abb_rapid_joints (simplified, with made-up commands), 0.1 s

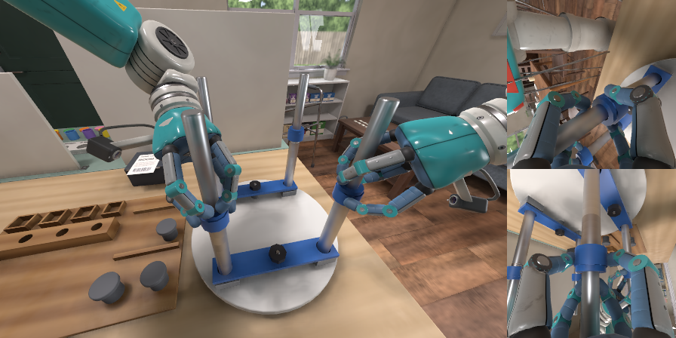R joints 27 74 -53 140 -131 35 150, 335 -172 1010, 37 65 -66, -40 75 53, 31, tips 0 -33 123, 31 0 122, 0 12 116, -12 0 116. L joints 98 24 -117 85 -15 63 103, 305 15 1010, -70 -28 -66, 17 83 -53, 28, tips 0 31 122, 11 0 117, 0 -11 117, -34 0 123. Torso joints 561. Base. Head -8 36. Camera 163 -13 1171, 80 -11 -59, -14 -99 0
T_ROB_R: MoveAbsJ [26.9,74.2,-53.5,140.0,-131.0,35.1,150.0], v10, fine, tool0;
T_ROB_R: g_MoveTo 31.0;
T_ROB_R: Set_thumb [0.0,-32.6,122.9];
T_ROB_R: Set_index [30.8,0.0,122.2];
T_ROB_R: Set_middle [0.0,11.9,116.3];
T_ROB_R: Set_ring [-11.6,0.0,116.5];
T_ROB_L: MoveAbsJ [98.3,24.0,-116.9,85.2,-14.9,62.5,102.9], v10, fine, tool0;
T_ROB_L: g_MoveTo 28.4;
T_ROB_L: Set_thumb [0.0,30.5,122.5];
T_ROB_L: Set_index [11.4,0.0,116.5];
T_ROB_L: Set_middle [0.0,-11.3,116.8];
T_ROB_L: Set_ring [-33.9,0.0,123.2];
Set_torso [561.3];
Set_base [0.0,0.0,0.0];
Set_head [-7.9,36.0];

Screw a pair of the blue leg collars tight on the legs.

T_ROB_R: MoveAbsJ [26.6,74.0,-53.0,140.2,-131.7,35.8,150.9], v20, fine, tool0;
T_ROB_R: g_MoveTo 16.4;
T_ROB_R: Set_thumb [0.0,-16.4,117.5];
T_ROB_R: Set_index [10.4,0.0,115.4];
T_ROB_R: Set_middle [0.0,11.5,116.0];
T_ROB_R: Set_ring [-11.3,0.0,116.2];
T_ROB_L: MoveAbsJ [98.3,24.2,-117.0,85.4,-14.8,62.8,103.0], v20, fine, tool0;
T_ROB_L: g_MoveTo 13.6;
T_ROB_L: Set_thumb [0.0,16.4,117.5];
T_ROB_L: Set_index [10.9,0.0,116.0];
T_ROB_L: Set_middle [0.0,-10.8,116.3];
T_ROB_L: Set_ring [-9.8,0.0,114.8];
